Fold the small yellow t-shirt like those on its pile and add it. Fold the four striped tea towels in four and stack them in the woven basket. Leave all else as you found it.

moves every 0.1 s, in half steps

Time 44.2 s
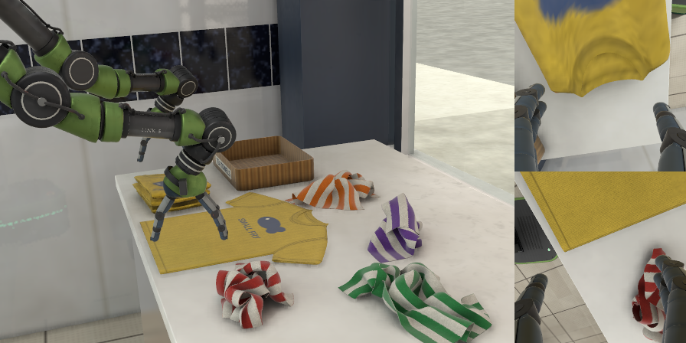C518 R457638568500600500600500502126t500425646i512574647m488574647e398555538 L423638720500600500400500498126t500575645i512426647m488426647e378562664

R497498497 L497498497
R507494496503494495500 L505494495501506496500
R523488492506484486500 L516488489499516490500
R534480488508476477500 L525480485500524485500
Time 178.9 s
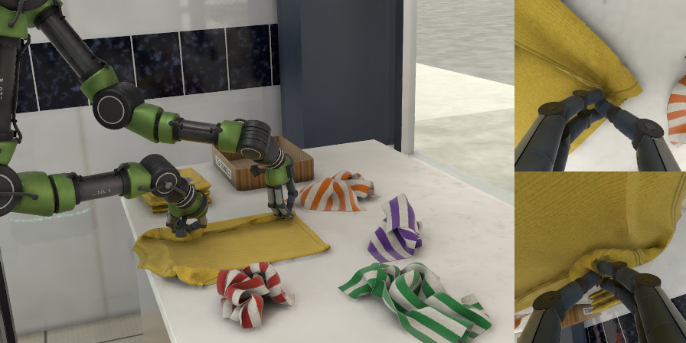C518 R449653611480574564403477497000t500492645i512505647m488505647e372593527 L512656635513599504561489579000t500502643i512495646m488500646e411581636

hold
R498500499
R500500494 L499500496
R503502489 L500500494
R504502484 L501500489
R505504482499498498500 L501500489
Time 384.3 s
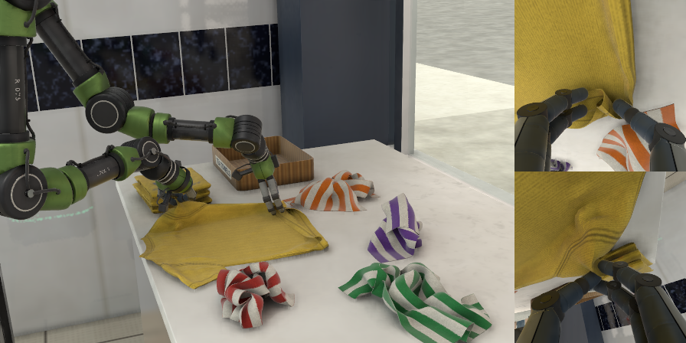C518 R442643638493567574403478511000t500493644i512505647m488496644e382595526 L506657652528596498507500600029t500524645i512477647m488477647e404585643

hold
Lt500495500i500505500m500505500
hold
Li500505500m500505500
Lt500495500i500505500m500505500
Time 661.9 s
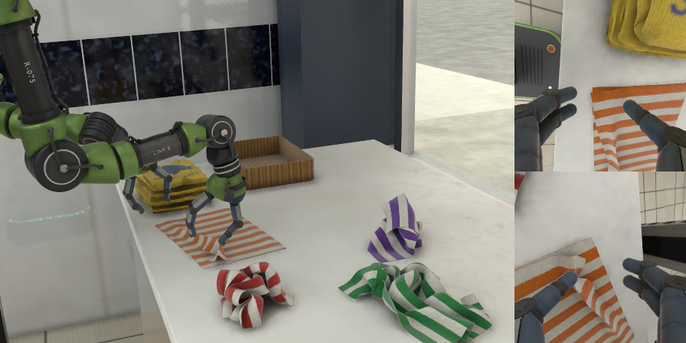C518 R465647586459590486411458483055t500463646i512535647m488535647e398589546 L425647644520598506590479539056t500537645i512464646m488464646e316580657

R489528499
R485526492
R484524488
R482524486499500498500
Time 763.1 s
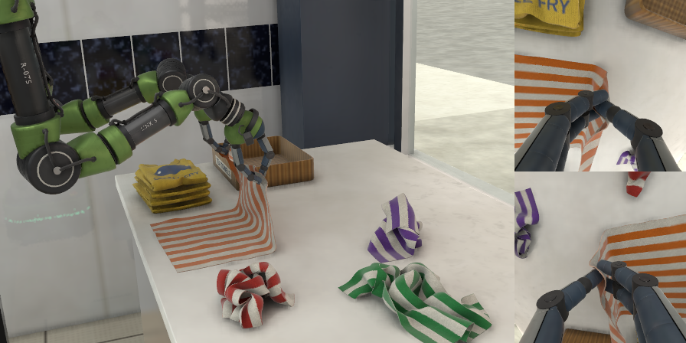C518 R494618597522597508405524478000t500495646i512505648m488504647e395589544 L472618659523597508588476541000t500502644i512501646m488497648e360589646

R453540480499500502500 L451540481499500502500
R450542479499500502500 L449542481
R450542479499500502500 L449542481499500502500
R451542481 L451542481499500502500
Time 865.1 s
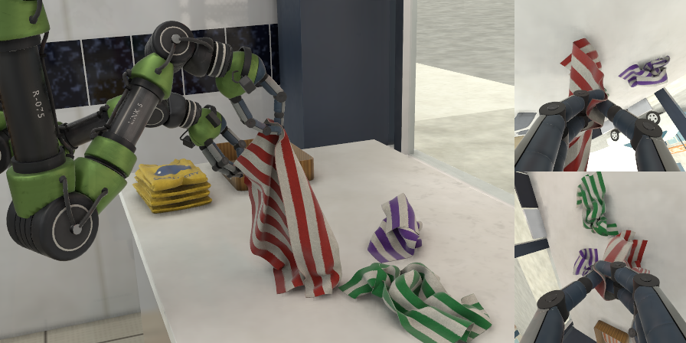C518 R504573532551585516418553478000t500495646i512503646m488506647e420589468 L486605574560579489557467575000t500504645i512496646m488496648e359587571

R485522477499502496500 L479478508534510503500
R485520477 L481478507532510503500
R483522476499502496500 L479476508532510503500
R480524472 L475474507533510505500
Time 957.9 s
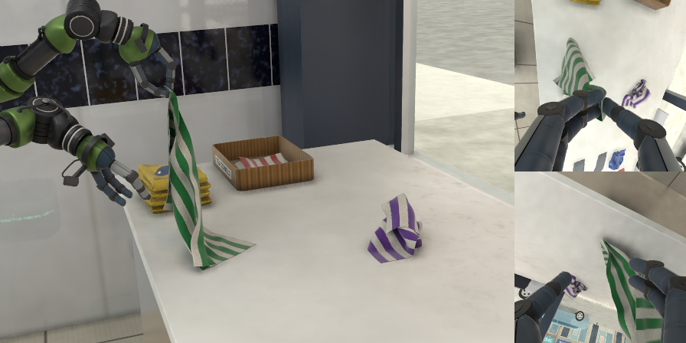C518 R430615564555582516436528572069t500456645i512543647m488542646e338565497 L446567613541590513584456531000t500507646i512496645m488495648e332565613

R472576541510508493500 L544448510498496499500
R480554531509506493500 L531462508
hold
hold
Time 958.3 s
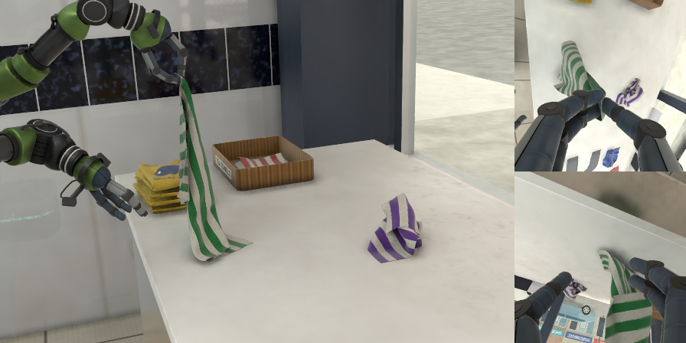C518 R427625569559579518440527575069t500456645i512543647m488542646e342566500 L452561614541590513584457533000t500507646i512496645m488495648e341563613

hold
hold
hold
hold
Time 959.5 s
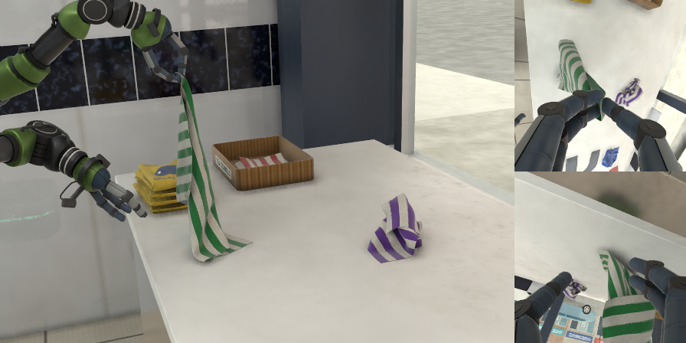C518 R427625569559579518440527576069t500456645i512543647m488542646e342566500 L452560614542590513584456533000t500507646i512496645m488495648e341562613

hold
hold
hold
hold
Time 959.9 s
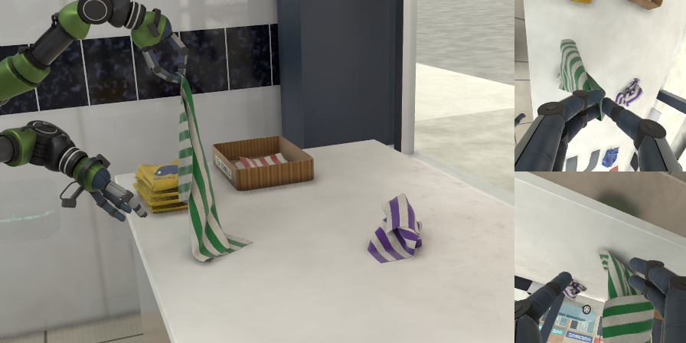C518 R427625569559579518440527576069t500456645i512543647m488542646e342566500 L452560614542590513584456533000t500507646i512496645m488495648e341562613

hold
hold
hold
R513494509509488502500t500505500i500495500m500496500
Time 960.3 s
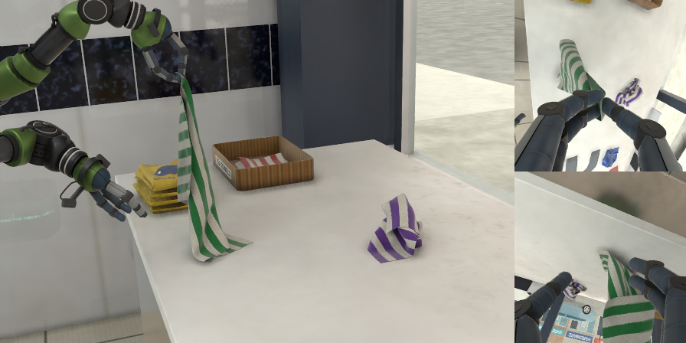C518 R427625569559579518440527576069t500456645i512543647m488542646e342566500 L452560614542590513584456533000t500507646i512496645m488495648e341562613

R530490518517476501500t500506500i500496500m500495500
R543484525523468502500t500503500i500497500m500497500
R548482530525464501500t500506499i500495499m500495500
R550480530527462501500t500501500i500499500m500499500
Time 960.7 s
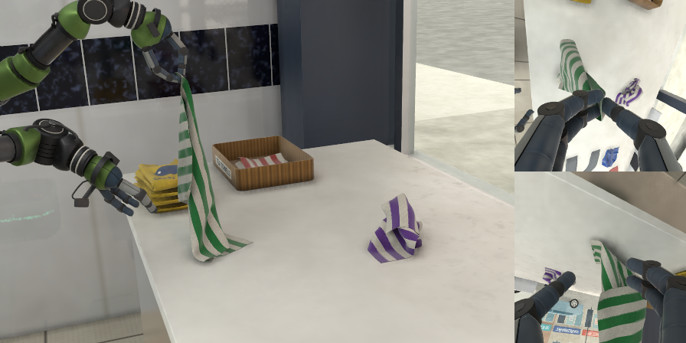C518 R432624573554577534430519569060t500461645i512539646m488539646e339565499 L452560614542590513584456533000t500507646i512496645m488495648e341562613

R550480531527460501500t500499500
R552478531529460500500t500498500
R553478533529460500500
R552478531529460500500
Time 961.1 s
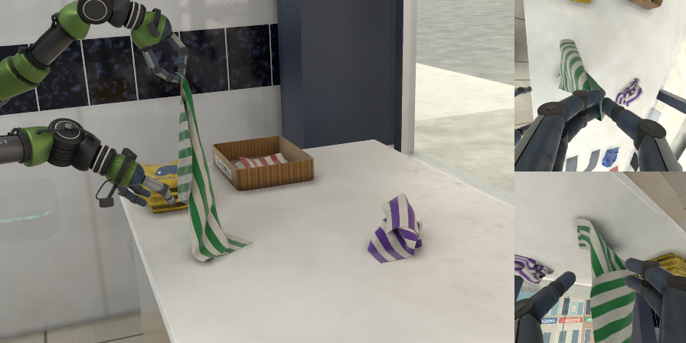C518 R440621579543571555416509554060t500461645i512538647m488538646e337566502 L452560614542590513584456533000t500507646i512496645m488495648e341562613

R552480531529462500500
R552478529527464501500
R551478527527466501500
R541480520520474498500
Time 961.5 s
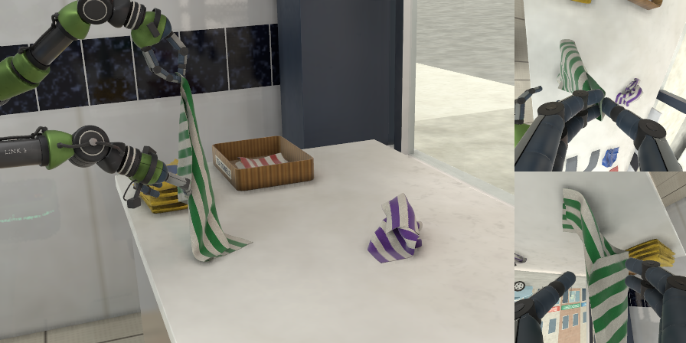C518 R448618584529562573407501537060t500461645i512538647m488538646e341566509 L452560614542590513584456533000t500507646i512496645m488495648e341562613

R526486511
hold
hold
hold
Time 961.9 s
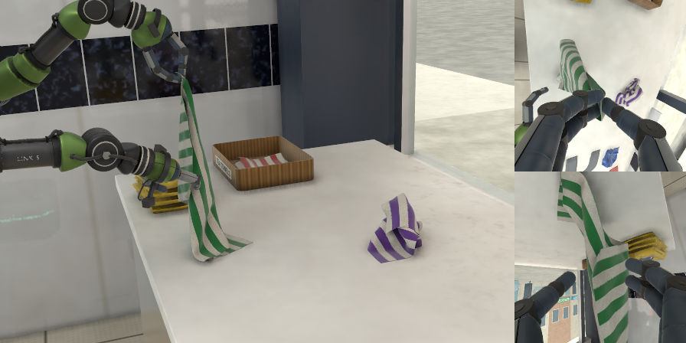C518 R451617586525558578405500531060t500461645i512538647m488538646e344567511 L452560614542590513584456533000t500507646i512496645m488495648e341562613

hold
R502508516502500499500
R508518529
R514528542
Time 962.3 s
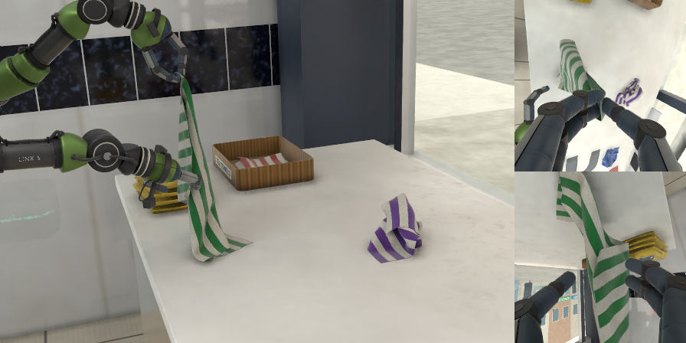C518 R452618587525557578405500531060t500461645i512538647m488538646e346567511 L452560614542590513584456533000t500507646i512496645m488495648e341562613

R515530546
R516532548
R515530546
R509522533
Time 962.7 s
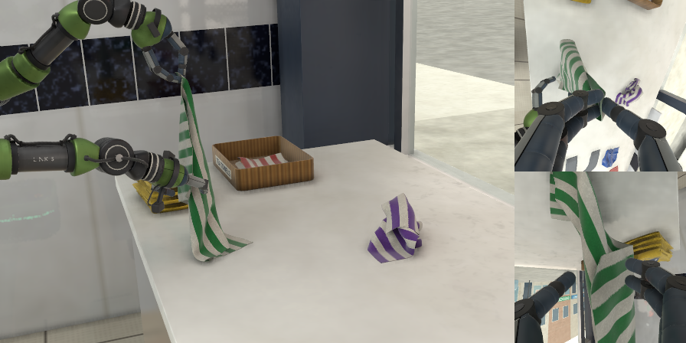C518 R455623594525557578405499530060t500461645i512538647m488538646e352567515 L452560614542590513584456533000t500507646i512496645m488495648e341562613

hold
hold
hold
R498498501
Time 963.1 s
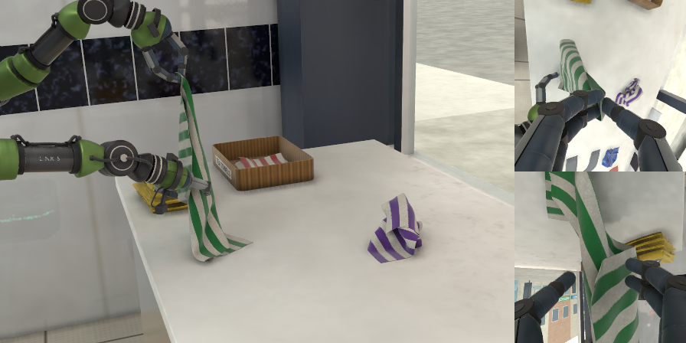C518 R455624597525557578405500530060t500461645i512538647m488538646e354567516 L452560614542590513584456533000t500507646i512496645m488495648e341562613

hold
Rt500504500i500496500m500496500
Rt500505500i500495500m500495500
Ri500495500
Rt500505500i500495500m500495500
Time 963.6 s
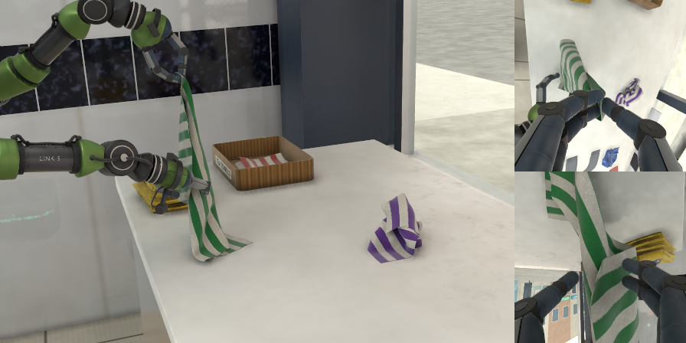C518 R456624597525557578405500530051t500465645i512534647m488534646e354567516 L452560614542590513584456533000t500507646i512496645m488495648e341562613

Rt500505500i500495500m500495500
Ri500495500
Rt500504500i500495500m500496500
Rt500504500i500495500m500496500
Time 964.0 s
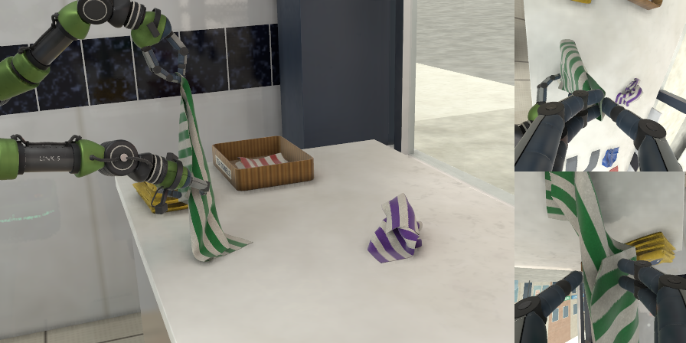C518 R456624597525557578405500530041t500470645i512528647m488529646e354567516 L452560614542590513584456533000t500507646i512496645m488495648e341562613

Rt500504500i500495500m500496500
Rt500504500i500495500m500496500
Rt500504500i500495500m500496500
Rt500504500i500495500m500496500
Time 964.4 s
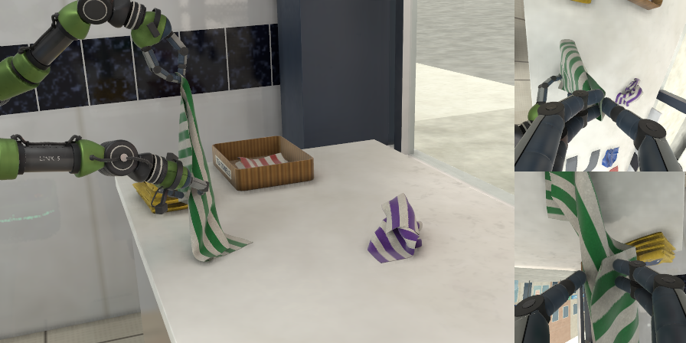C518 R456624597525557578405500530031t500475645i512523647m488524646e354567516 L452560614542590513584456533000t500507646i512496645m488495648e341562613

Rt500504500i500495500m500496500
Rt500504500i500495500m500496500
Rt500504500i500495500m500496500
Rt500504500i500495500m500496500
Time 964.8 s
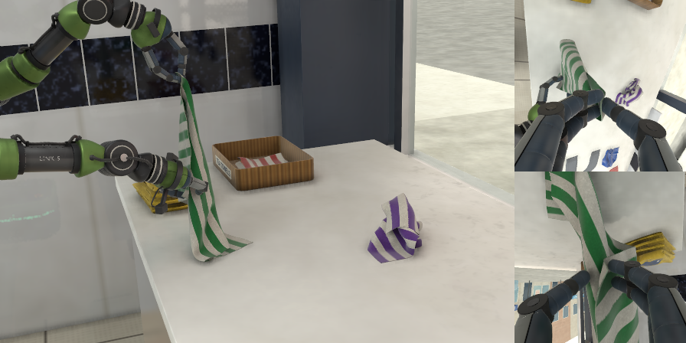C518 R456624597525557578405500530021t500480645i512517647m488520646e354567516 L452560614542590513584456533000t500507646i512496645m488495648e341562613

Rt500504500i500495500m500496500
Rt500504500i500495500m500496500
Rt500504500i500495500m500496500
Rt500504500i500495500m500496500
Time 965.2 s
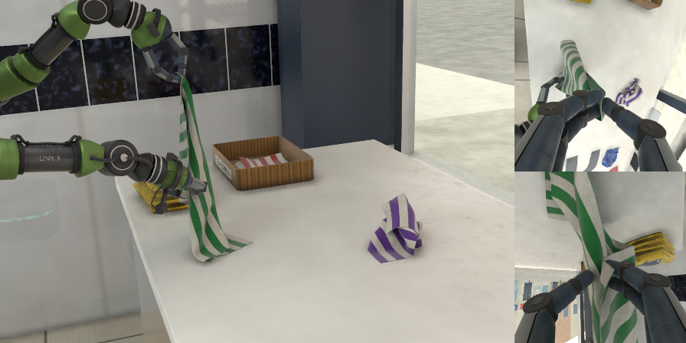C518 R456624597525557578405500530012t500484645i512512647m488515646e354567516 L452560614542590513584456533000t500507646i512496645m488495648e341562613

Rt500504500i500495500m500496500
Rt500504500i500495500m500496500
Rt500504500i500495500m500496500
Rt500504500i500495499m500496500
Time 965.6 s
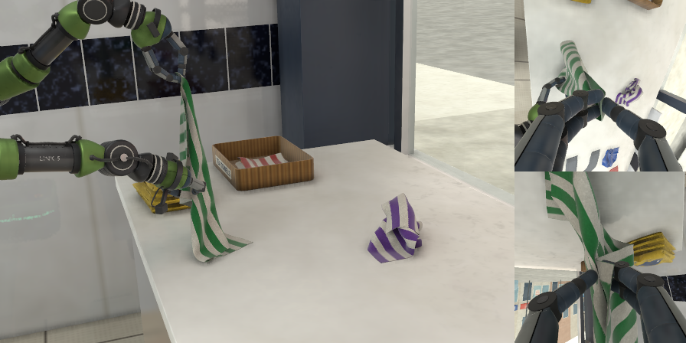C518 R456624597525557578405500530003t500489645i512506647m488511646e354567516 L452560614542590513584456533000t500507646i512496645m488495648e341562613

Rt500504500i500494499m500496500
Rt500505500i500494500m500495500
Rm500495500
Rt500501499m500494499
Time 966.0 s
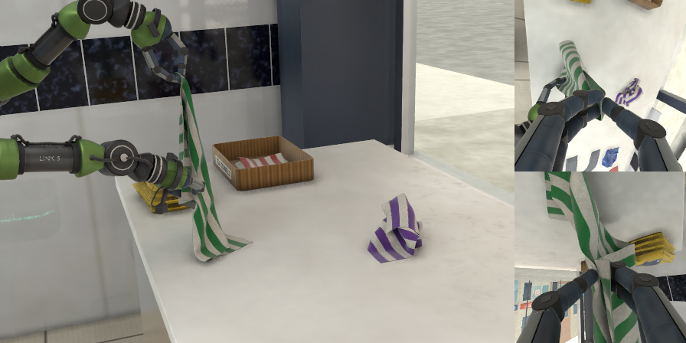C518 R456624597525557578405500530001t500489647i512505649m488509647e354567516 L452560614542590513584456533000t500507646i512496645m488495648e341562613

Rm500493499
Rm500493499
Rm500494499
Rt500508497i500493497m500496498
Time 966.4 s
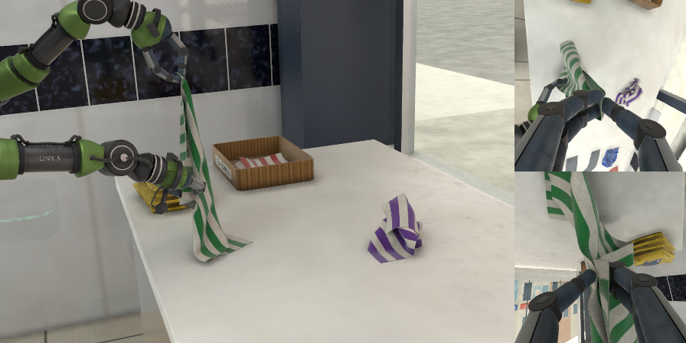C518 R456624597525557578405500530001t500486647i512503648m488505647e354567516 L452560614542590513584456533000t500507646i512496645m488495648e341562613

Rt500517492i500486493m500489494
Rt500525487i500480489m500483491
Rt500527486i500478488m500482490
Rt500526486i500479488
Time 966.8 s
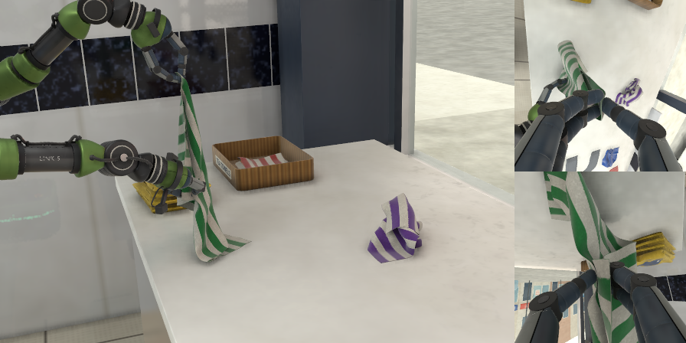C518 R456624597525557578405500530000t500488646i512502648m488504647e354567516 L452560614542590513584456533000t500507646i512496645m488495648e341562613

hold
hold
hold
hold
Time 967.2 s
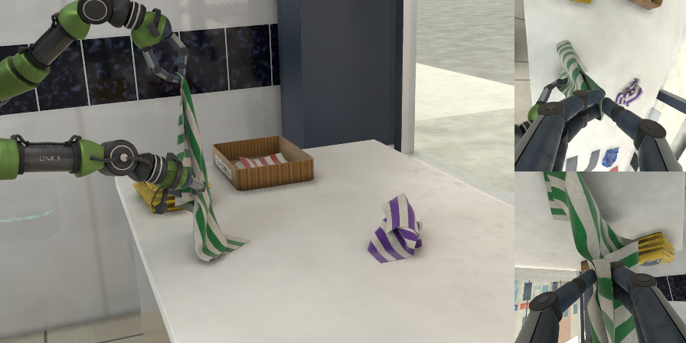C518 R456624597525557578405500530000t500488646i512502648m488504646e354567516 L452560614542590513584456533000t500507646i512496645m488495648e341562613

hold
hold
hold
hold
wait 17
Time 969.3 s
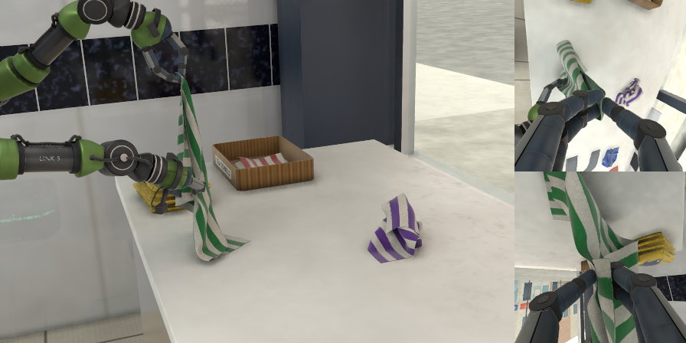C518 R456624597525557578405500531000t500488646i512502648m488504646e354567516 L452560614542590513584456533000t500507646i512496645m488495648e341562613

R495484483495498495500 L491500505
R492470465488496493500 L486502510501500498500
R490458451483496490500 L480504516
R487454446480496489500 L478504517503500497500
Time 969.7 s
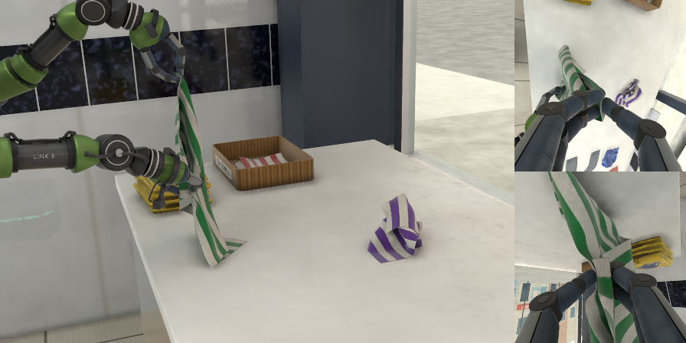C518 R455620592526561575404505529000t500488646i512502647m488504646e351567514 L450561615542590514583456533000t500507646i512496645m488495648e339563613

R487452446478496488500 L476504517503498497500
R489452445478496488500 L476504517
R490450449478498490500 L476504519501498498500
R489450453478498490500 L474504520501498498500
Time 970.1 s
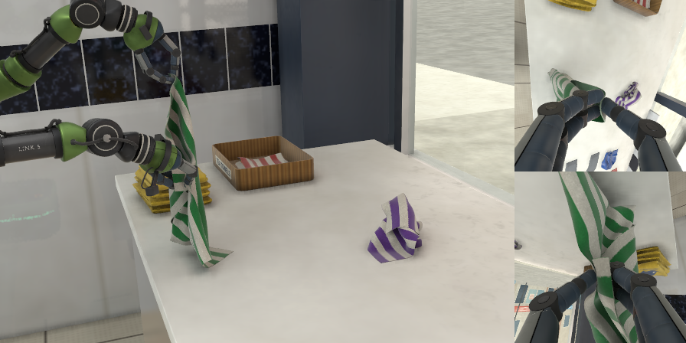C518 R453613583528568568404514526000t500488646i512502647m488504646e345567511 L447562618543589515582454533000t500507646i512496645m488495648e335564614

R489448462478496488500 L472504520503498497500
R488446466476496488500 L471504521
R487444470475496486500 L469506521503500497500
R486444473476496488500 L469504521503500497500
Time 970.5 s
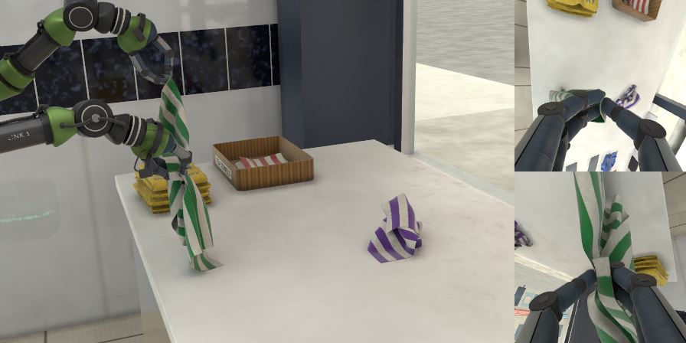C518 R452605577532574559405523522000t500488646i512502647m488504646e341566509 L443563622545588517582452533000t500507646i512496645m488495648e330565615

R487444475476496488500 L468504519503498497500
R489444474476496488500 L468504519503498497500
R488446472476496488500 L468504519503498497500
R489448474478496488500 L470504519
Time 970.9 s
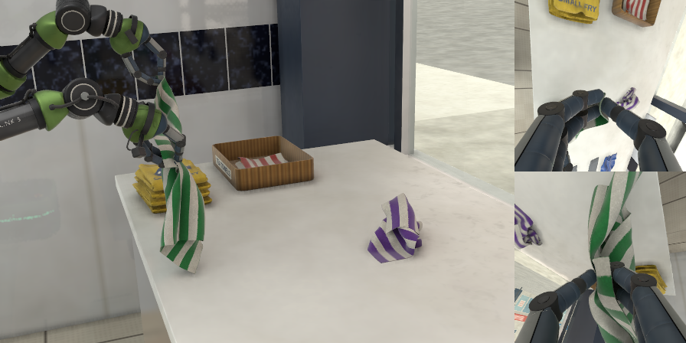C518 R450597573535579550407532516000t500488646i512502647m488504646e338566507 L439563625546587518581451533000t500507646i512496645m488495648e325566616

R491460482 L477504515
R493476490490498494500
hold
hold
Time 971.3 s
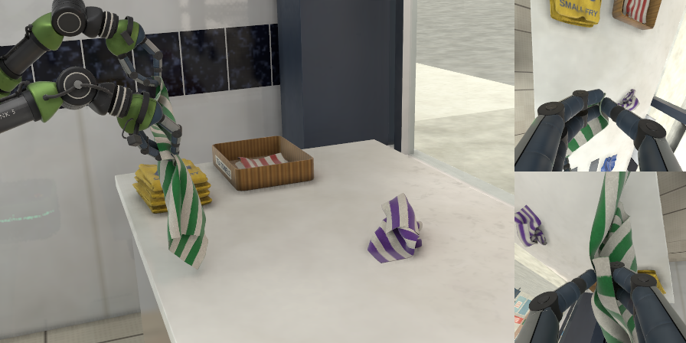C518 R450593571537581546407535513000t500488646i512502647m488504646e337566507 L436564626546587519580450533000t500507646i512496645m488495648e322567616

hold
hold
hold
hold
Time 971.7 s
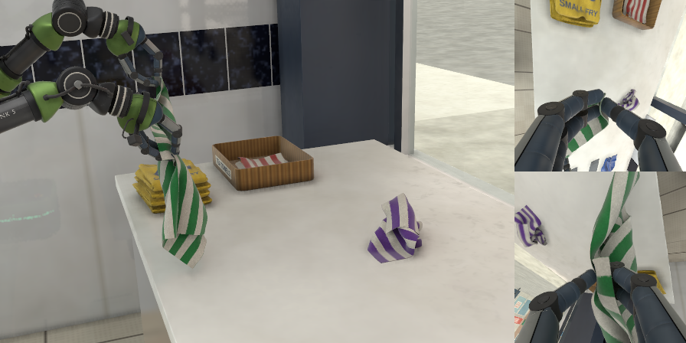C518 R450593571537581546407535513000t500488646i512502647m488504646e337566507 L437564626546587519580450533000t500507646i512496645m488495648e322567616

hold
hold
hold
hold
